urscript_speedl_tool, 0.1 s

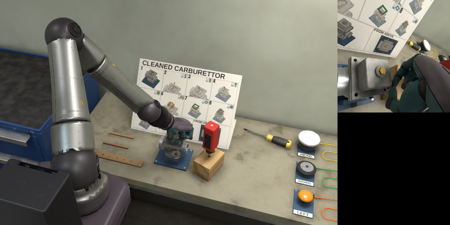R 41 975 965, 12 99 -11, 81 -3 59, 0, tips 17 35 107, 19 53 108, 7 44 68, -10 42 61, -21 40 54. Base. Camera 1097, 0 65 76, 100 0 0

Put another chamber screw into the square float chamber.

speedl(in_tool([-0.001, 0.001, 0.021, 0.20, 0.01, -0.03]), a=5)
rq_move(255)
set_thumb([0.000, 0.000, 0.000])
set_index([0.000, 0.000, 0.000])
set_middle([0.000, 0.000, 0.000])
set_ring([0.000, 0.000, 0.000])
set_little([0.000, 0.000, 0.000])
set_base([0.000, 0.000, 0.00])
